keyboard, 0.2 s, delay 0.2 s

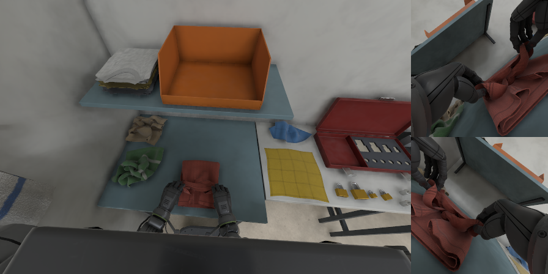R 38 643 183, -15 70 70, -14 -72 68, 0, tips 14 37 102, 18 50 105, 3 48 105, -11 44 102, -23 45 92. L -101 645 195, 27 70 67, -26 72 -64, 2, tips 14 -35 102, 18 -51 106, 3 -49 105, -11 -45 102, -23 -46 92. Base. Head 3 54. Camera 1472, 0 81 58, 100 0 0

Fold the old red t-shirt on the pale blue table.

R> a1 f1 s4 k2 thumb -1 -9 4 index 0 5 2 middle 0 3 1 ring 1 4 0 little 0 4 0 L> s3 k2 j1 x2 thumb -1 9 4 index 1 -5 2 middle 0 -3 1 ring 0 -3 0 little 0 -4 0
